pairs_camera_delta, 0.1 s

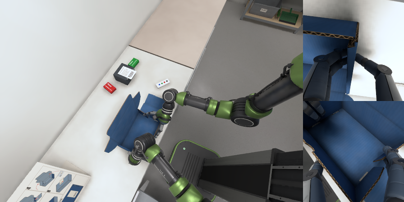R -3 147 870, -61 52 60, -43 -85 29, 126, tips 0 -75 145, 12 73 147, -12 75 146. L -100 306 818, -18 27 95, -42 85 -32, 4, tips 0 8 142, 12 -13 144, -12 -12 145. Base. Camera 903, -4 -42 -91

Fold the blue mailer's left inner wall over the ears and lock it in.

R: position x=+3 y=-2 z=+0 rotation rx=-0.5 ry=-0.6 rz=-1.9 grip=-6 thumb thumb_x=+0 thumb_y=+1 thumb_z=+0 index index_x=+0 index_y=-10 index_z=-1 middle middle_x=+0 middle_y=-16 middle_z=+1 | L: position x=+0 y=+0 z=+0 rotation rx=+0.0 ry=+0.0 rz=-0.1 grip=-4 thumb thumb_x=+0 thumb_y=-13 thumb_z=-5 index index_x=+0 index_y=+9 index_z=-3 middle middle_x=+0 middle_y=+17 middle_z=-8 | base forward=+0 left=+0 turn_left=+0.0
